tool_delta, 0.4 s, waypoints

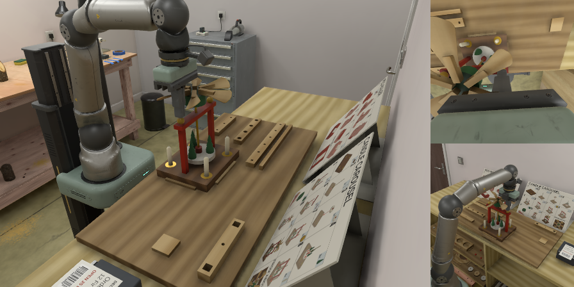R -90 308 723, 2 100 3, -48 3 -88, 0. Base. Camera 1381, -1 48 88, 100 1 0

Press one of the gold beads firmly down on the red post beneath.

R500498508500499500500 B500500500
